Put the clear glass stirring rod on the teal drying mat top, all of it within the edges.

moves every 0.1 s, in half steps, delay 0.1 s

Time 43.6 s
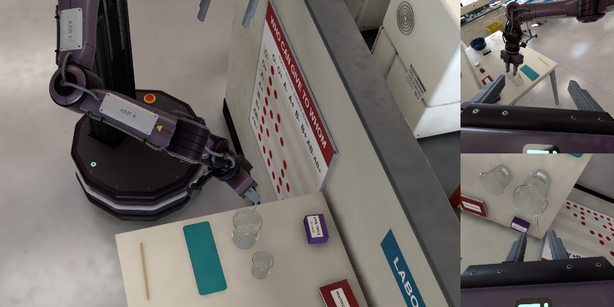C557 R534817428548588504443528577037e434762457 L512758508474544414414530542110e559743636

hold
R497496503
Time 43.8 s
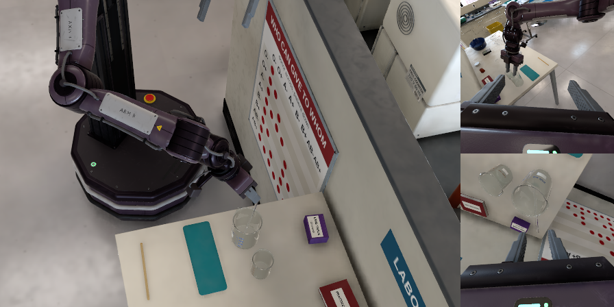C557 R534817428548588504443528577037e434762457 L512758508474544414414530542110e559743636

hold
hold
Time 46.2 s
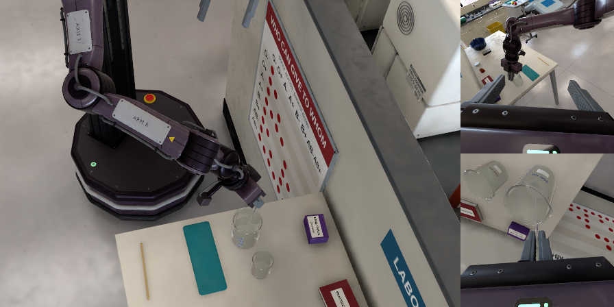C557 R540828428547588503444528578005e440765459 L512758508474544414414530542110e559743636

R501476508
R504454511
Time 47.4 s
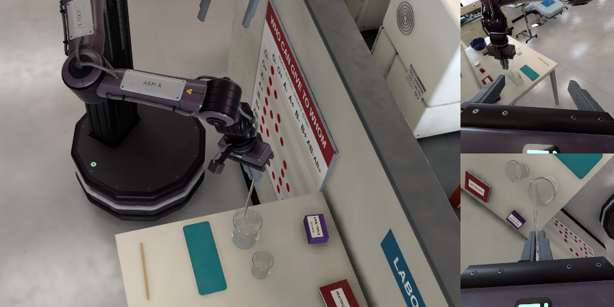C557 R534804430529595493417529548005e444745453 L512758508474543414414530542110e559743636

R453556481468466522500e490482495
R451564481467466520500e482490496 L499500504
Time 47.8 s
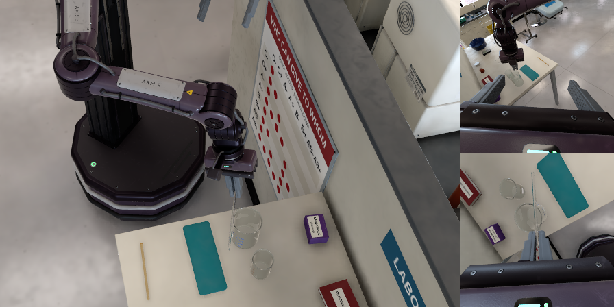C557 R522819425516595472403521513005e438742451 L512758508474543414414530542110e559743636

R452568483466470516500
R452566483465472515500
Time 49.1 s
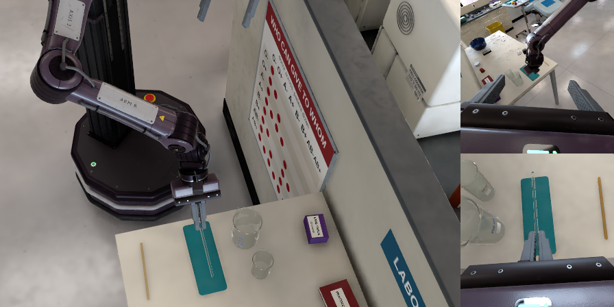C557 R505843417515584447404500473005e427747452 L512758508474544414414530542110e559743636

R499530503
R499534503500498500500
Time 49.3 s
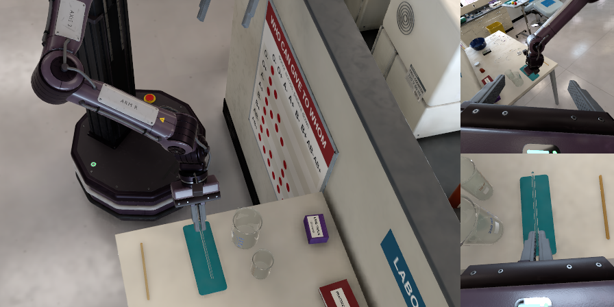C557 R505846417515584447404500473005e428748452 L512758508474544414414531542110e559743636

R498528501
R498520501
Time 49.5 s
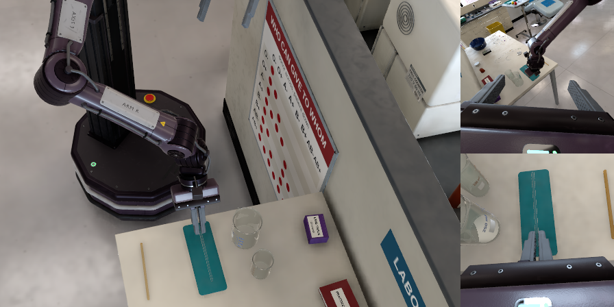C557 R505850417515584448404500472005e429749453 L512758508474544414414530542110e559743636

R499514504
R499508504
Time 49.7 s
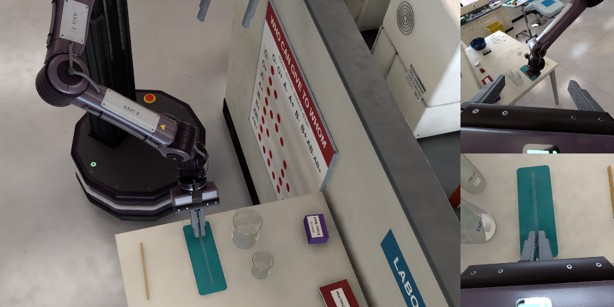C557 R505852417515584448404500472005e430750453 L512758508474544414414531542110e559743636

R499502503502500499500
hold
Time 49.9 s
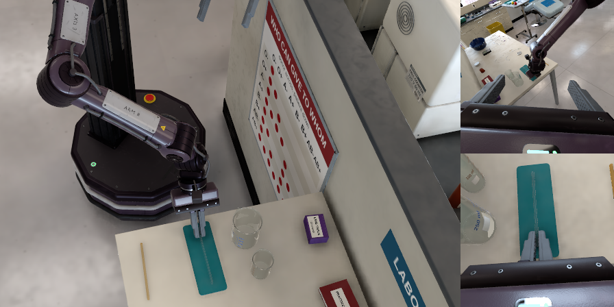C557 R505853417515583447404500472005e430750453 L511758508474543414414531542110e559743636

hold
hold
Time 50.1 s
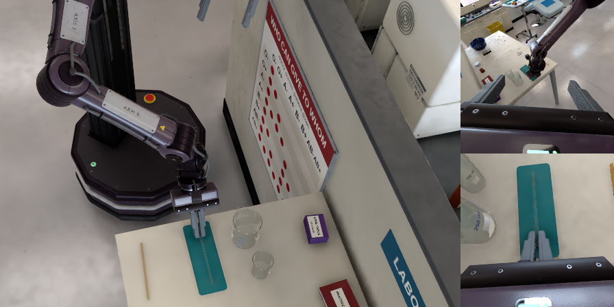C557 R505853417516583447404501472005e430750453 L512758508474544414414531542110e559743636

R499502503503500501513
hold
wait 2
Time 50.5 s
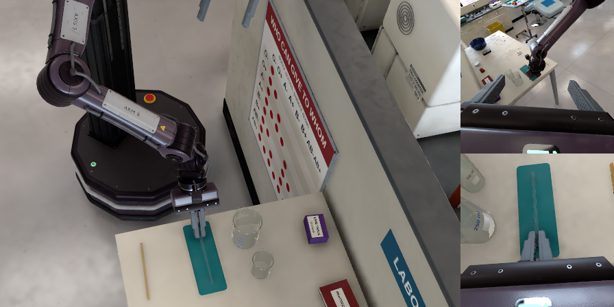C557 R505853417516583447404500473005e430750453 L512758508474543414414531542110e559743636

hold
hold
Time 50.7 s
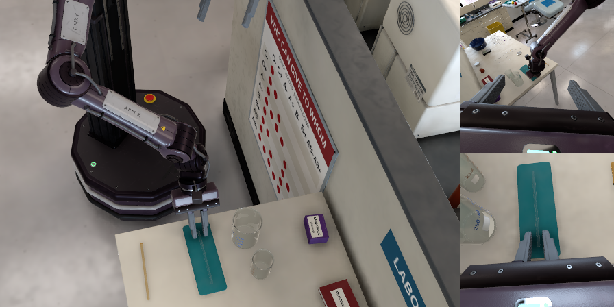C557 R505853417515584447404500472018e430750453 L512758508474544414414530542110e559743636

R497492503
R498482505
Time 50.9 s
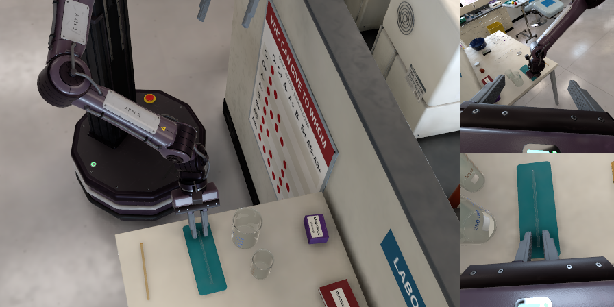C557 R505853417515584448404500472018e430750453 L512758508474544414414530542110e559743636

R499462509500500500515
R496442514
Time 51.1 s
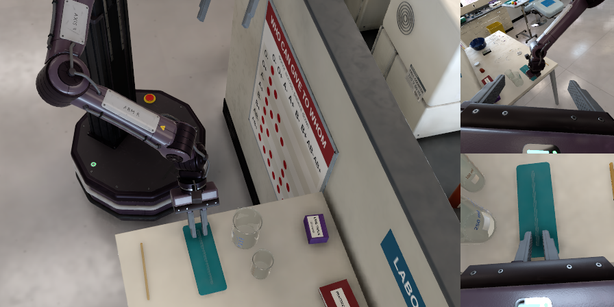C557 R505851417515584448404500472018e428749452 L512758508474544414414530542110e559743636

R495426517500500500540 L499498504
R494418519500500500540
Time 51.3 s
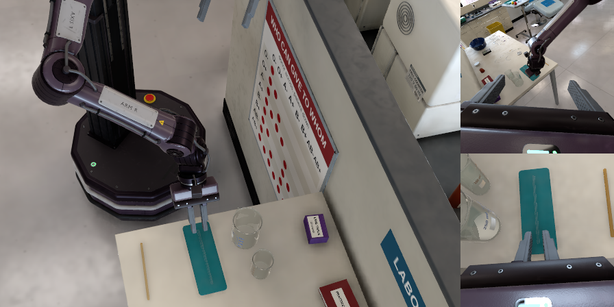C557 R504844419515584448404500472019e425746452 L512758508474544414414530542110e559743636

R496418518500500500540
R495422517
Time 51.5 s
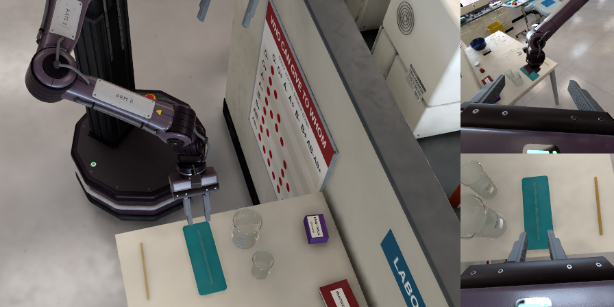C557 R504835421516584448404501472048e423743452 L512758508474543414414531542110e559743636

R495438515
R498458511
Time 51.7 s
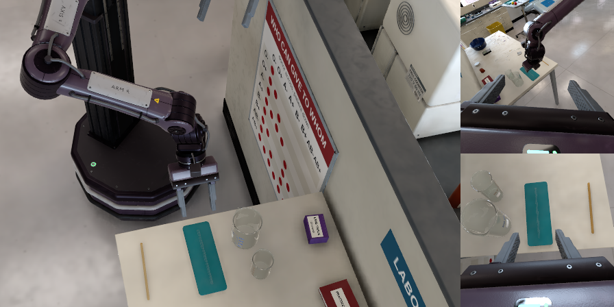C557 R503827422516584448404501472066e421741452 L512758508474543414414531542110e559743636

R498476507
hold
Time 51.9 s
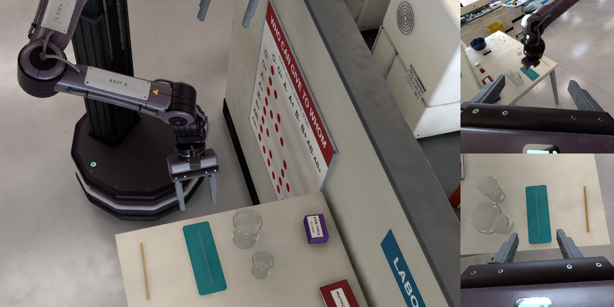C557 R503824423516584448404500472066e421741452 L512758508474543414414531542110e559743636

hold
hold
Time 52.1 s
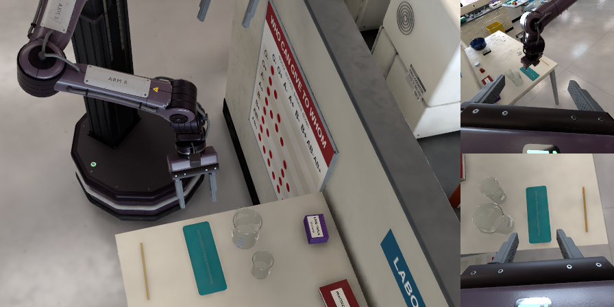C557 R503823423515584448404500472066e421740452 L512758508474544414414530542110e559743636

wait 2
R501498504
hold
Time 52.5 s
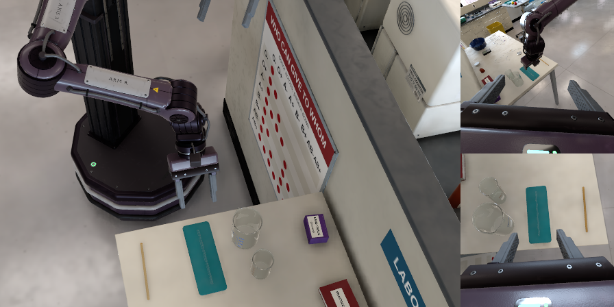C557 R503823423515584448404500472066e421741452 L512758508474544414414531542110e559743636

hold
hold
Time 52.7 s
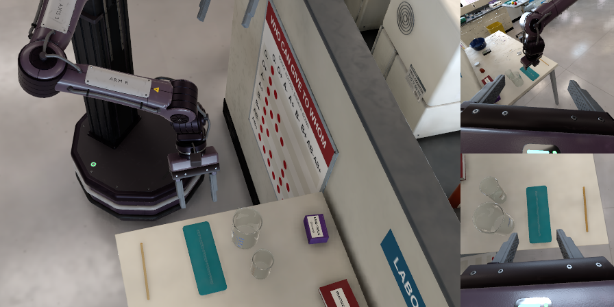C557 R503823423515584448404500472066e421741452 L512758508474544414414531542110e559743636

hold
hold
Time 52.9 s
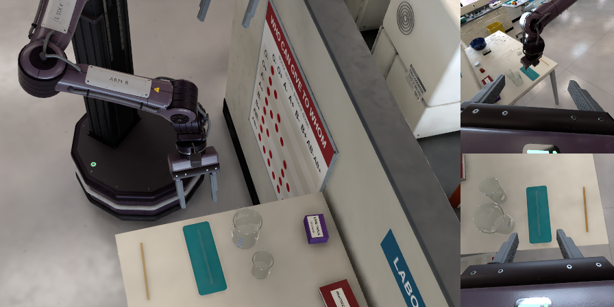C557 R503823423515584448404500472066e421741452 L512758508474544414414531542110e559743636

hold
hold
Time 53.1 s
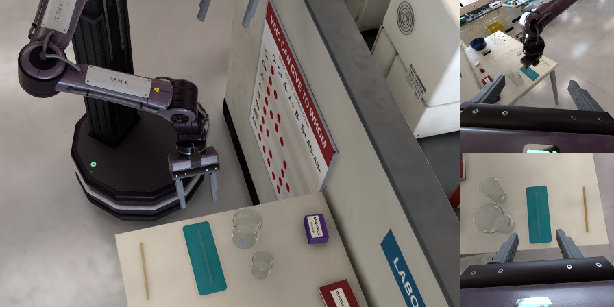C557 R503823423515584448404500472066e421741452 L512758508474544414414531542110e559743636

hold
hold
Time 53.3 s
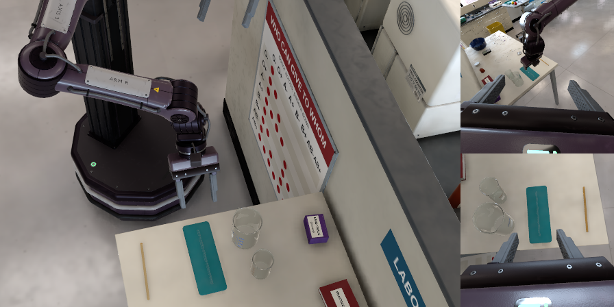C557 R503823423515584448404500472066e421741451 L512758508474544414414531542110e559743636

done
